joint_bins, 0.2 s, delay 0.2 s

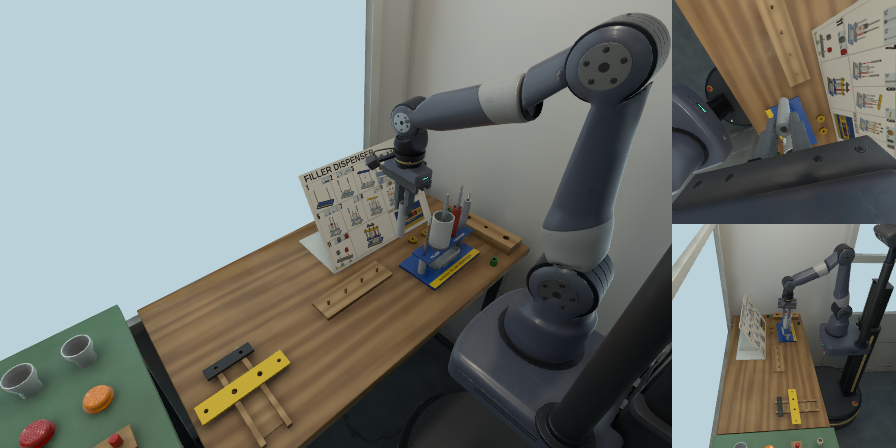R joints -6 15 97 0 67 -78, 424 37 262, 1 0 -100, 99 -11 1, 19. Torso joints 527. Base. Camera -39 610 778, 62 -49 -62, -64 -77 -3

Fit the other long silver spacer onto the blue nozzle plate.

144 120 129 128 134 112 34 128 128 128 128
